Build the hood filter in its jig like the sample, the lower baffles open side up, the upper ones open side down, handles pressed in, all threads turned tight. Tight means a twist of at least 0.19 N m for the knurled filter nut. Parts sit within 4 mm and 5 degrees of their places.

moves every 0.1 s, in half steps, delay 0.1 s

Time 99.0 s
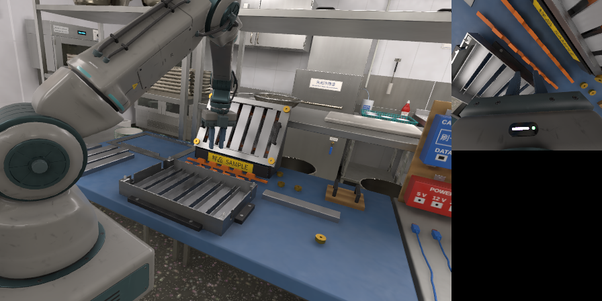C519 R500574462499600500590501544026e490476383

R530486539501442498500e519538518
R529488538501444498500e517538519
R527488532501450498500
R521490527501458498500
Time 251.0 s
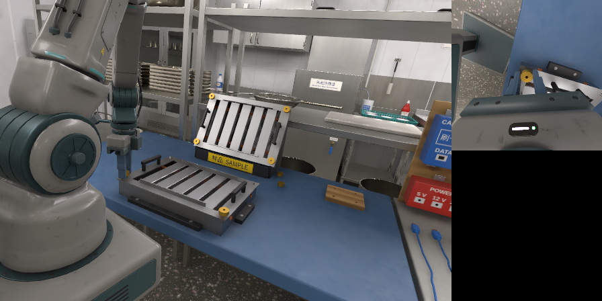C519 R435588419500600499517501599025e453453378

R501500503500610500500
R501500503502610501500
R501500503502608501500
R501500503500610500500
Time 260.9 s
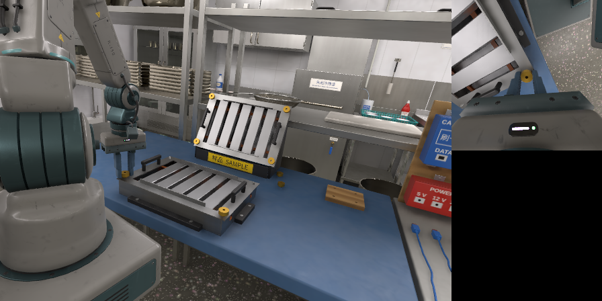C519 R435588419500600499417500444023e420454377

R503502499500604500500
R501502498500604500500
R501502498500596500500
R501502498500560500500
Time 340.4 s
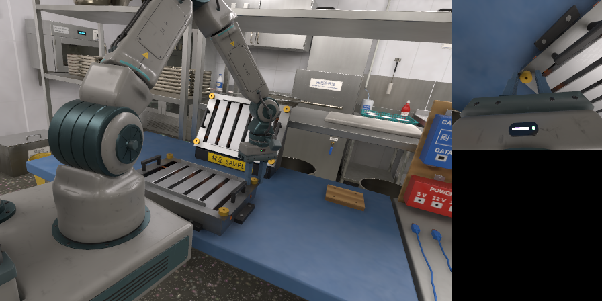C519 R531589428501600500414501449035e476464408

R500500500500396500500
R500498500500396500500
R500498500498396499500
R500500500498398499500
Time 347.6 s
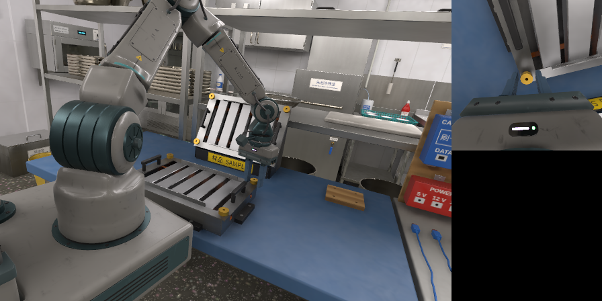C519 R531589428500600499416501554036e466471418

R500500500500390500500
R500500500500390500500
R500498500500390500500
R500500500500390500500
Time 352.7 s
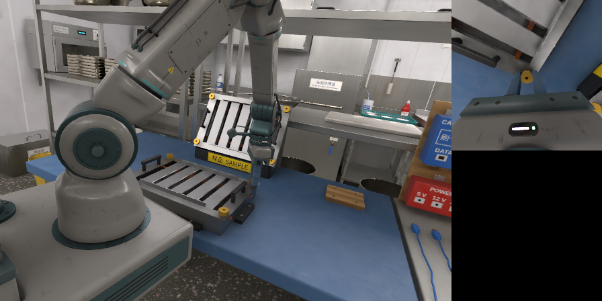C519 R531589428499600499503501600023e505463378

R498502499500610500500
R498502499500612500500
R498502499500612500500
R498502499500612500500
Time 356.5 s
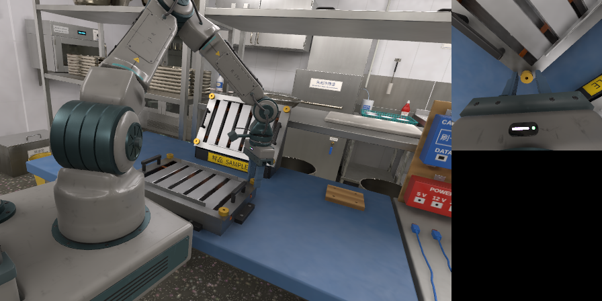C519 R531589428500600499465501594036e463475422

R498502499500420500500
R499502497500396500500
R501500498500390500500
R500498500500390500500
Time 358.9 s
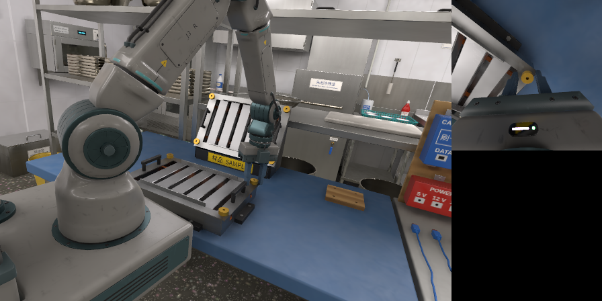C519 R531589428499600500592501540036e498461386

R500500500500390500500
R500500500500392500500
R500500500500390500500
R500500500500390500500
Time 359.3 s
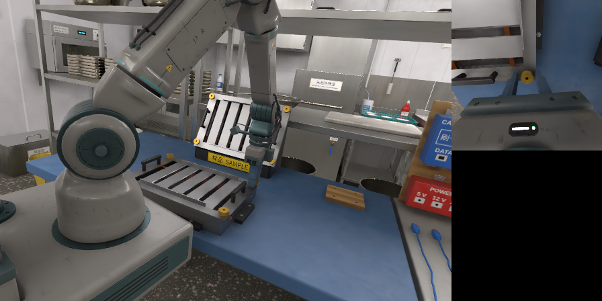C519 R531589428499600499533501594036e504462380

R501500498500390500500
R500500500500390500500
R500500500500390500500e523510477
R500500500500390500500
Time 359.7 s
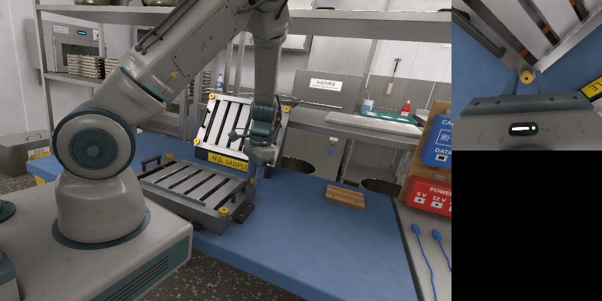C519 R531589428500600499452501588036e510465374

R498500499500394500500
R500500500501428498500
R500500500500472500500
hold
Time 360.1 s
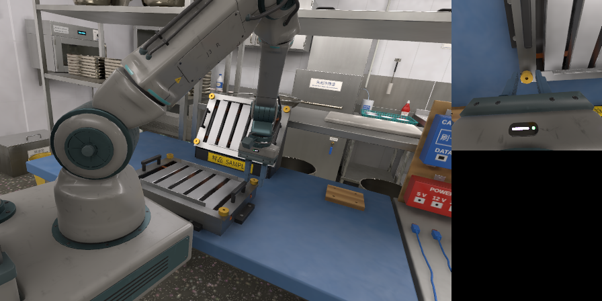C519 R531589428501600499409501542036e515468369

R500500500500500500464
hold
hold
hold
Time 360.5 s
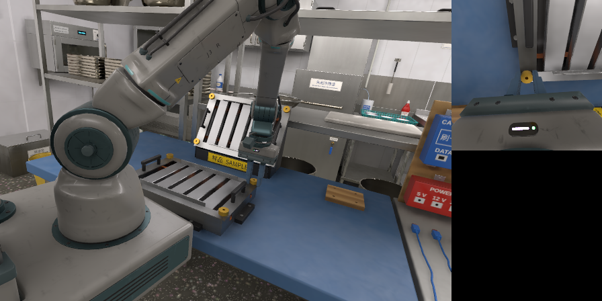C519 R531589428500600499409501542023e515468369

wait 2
R500500500500544500500
R498500499500588500500
R498502499500604500500
R498502499500604500500
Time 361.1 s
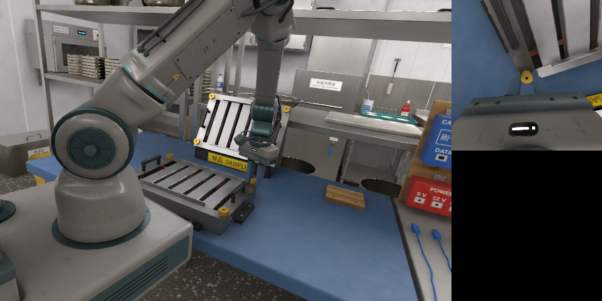C519 R531589428500600499434501575023e513466372

R500502500502604501500
R500502500502604501500
R498502499500604500500
R498502499500604500500
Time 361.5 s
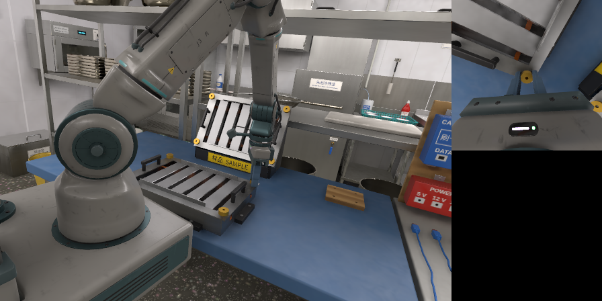C519 R531589428500600499506501600023e507463377

R498502499502604501500
R498502499502604501500
R498502499500604500500
R498502499500604500500
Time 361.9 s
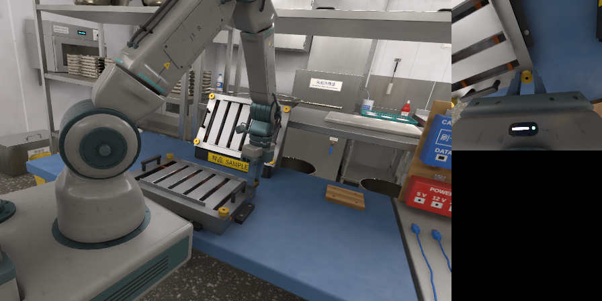C519 R531589428499600500575501566023e501462383

R498502499502604501500
R498502499502604501500
R498502499502604501500
R498502499501604503500
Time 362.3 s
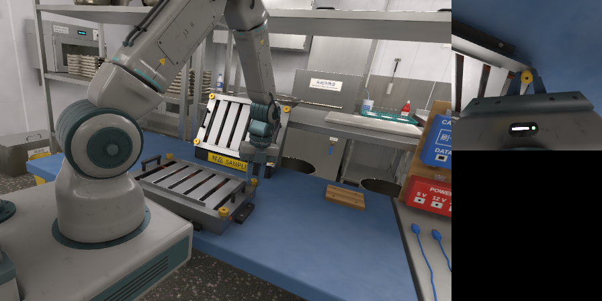C519 R531589428500600500600500494023e496461388

R498502499501604503500
R498502499501604503500
R498502499502604501500
R498502499502604501500
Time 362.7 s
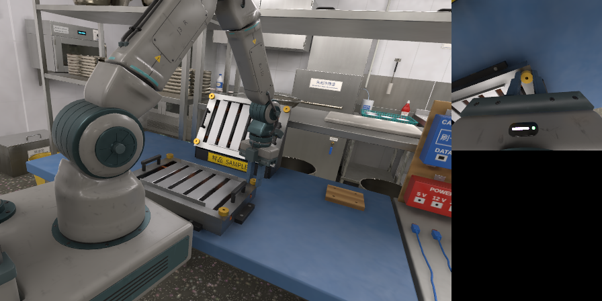C519 R531590428500600501566500425023e490461394

R498502499501604503500
R498502499501604503500
R498502499502604501500
R498502499502604501500
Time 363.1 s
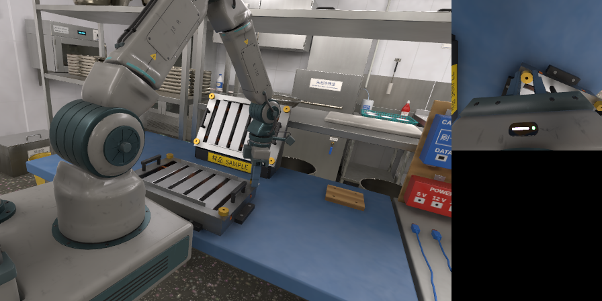C519 R531590428501600500494500400023e485461399

R498502499502604501500
R498502499502604501500
R498502499502604501500
R498502499500602500500
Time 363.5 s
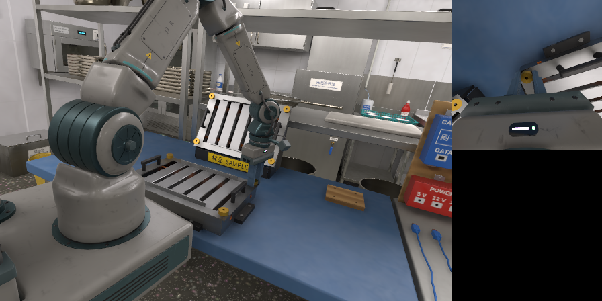C519 R531590428501600500425500434023e479463405

R498502499500594500500
R498502499500586500500
R498502499500584500500
R498502499500578500500
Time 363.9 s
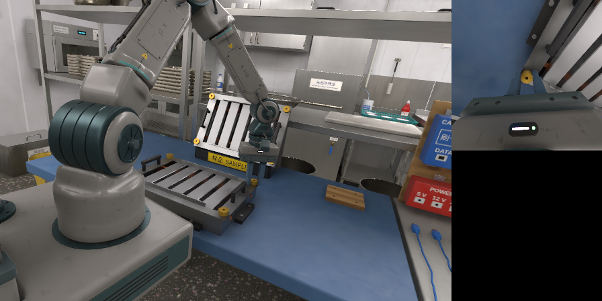C519 R531590428501600499400501498023e473466411

R498502499500548500500
R498502499500518500500
hold
hold
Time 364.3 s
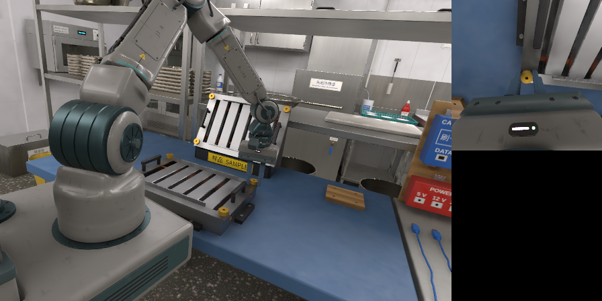C519 R531590428501600499403501526023e471468414

R498502499500502500513
hold
hold
hold
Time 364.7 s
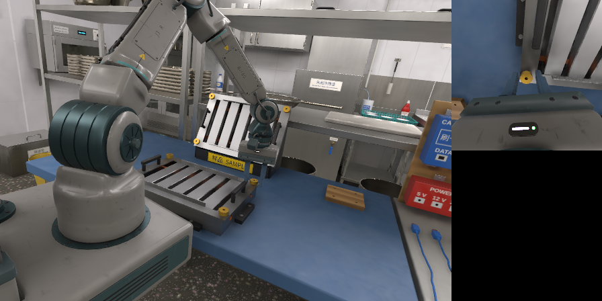C519 R531590428501600499404501527036e470468415

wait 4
R501502498
hold
hold
R501482498
R501458498
R499430497500494500500
R496414491500488500500
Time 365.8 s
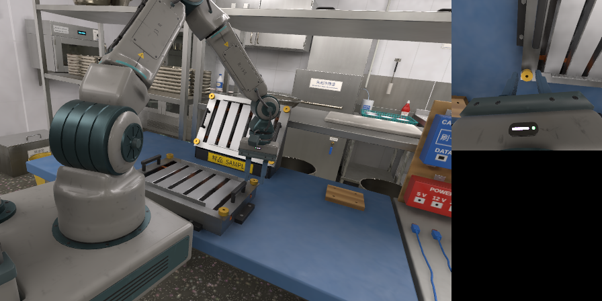C519 R531585428501600499404501527036e469466413

R490418478500472500500
R481432465500454500540
R480442460500446500540
R481448458498444499533
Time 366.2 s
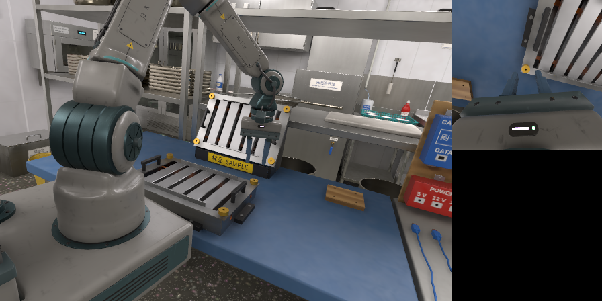C519 R529568424501600500400501506047e463456400

R479452457498444499500
R478454459499446502500
R480454460499446502500
R481456461498448499500
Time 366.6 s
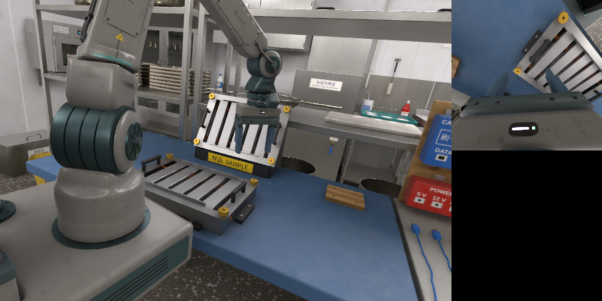C519 R524558415501600500406501465080e461447382

R484462468498456499500
R486470473499464502500
R491480483499476502500
R494486490500486500500
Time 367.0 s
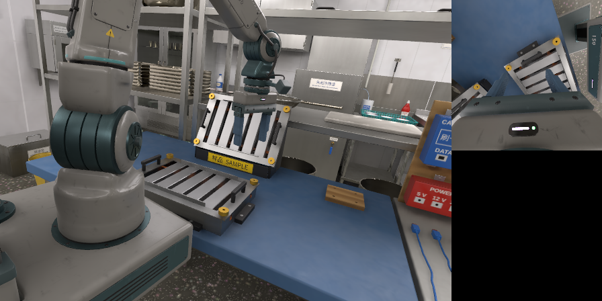C519 R521549407501600500424501435080e459443366

R498494496500492500500
hold
R500500500
hold
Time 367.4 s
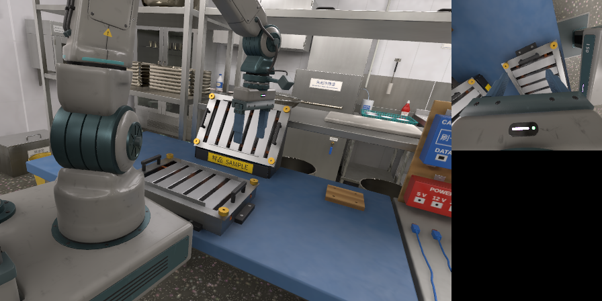C519 R520548406501600500429501430080e459442362

hold
hold
hold
hold
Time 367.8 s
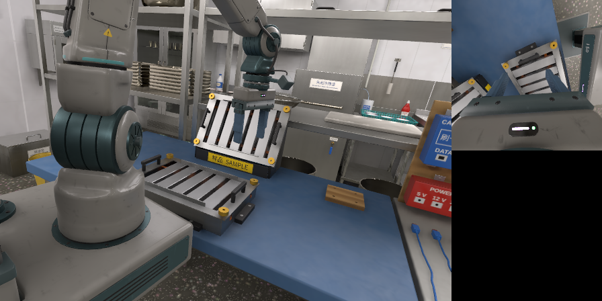C519 R520547406501600500429501430080e459442362

hold
hold
hold
hold
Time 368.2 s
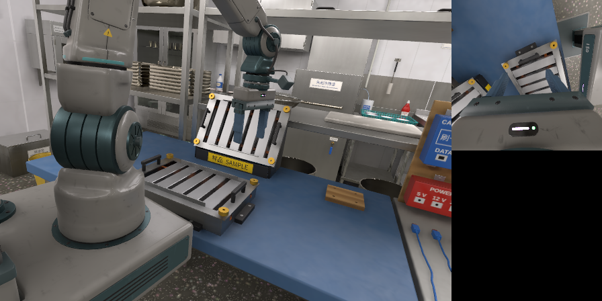C519 R520547406501600500429501430080e459442362

hold
hold
hold
hold
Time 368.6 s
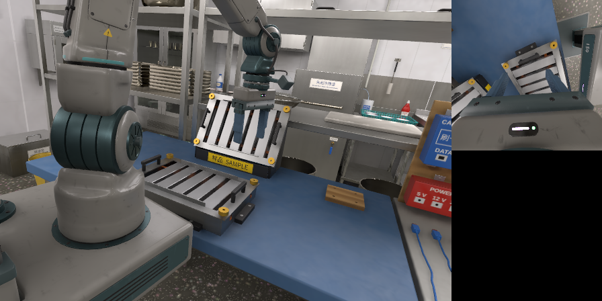C519 R520547406501600500429501430080e459442362

done
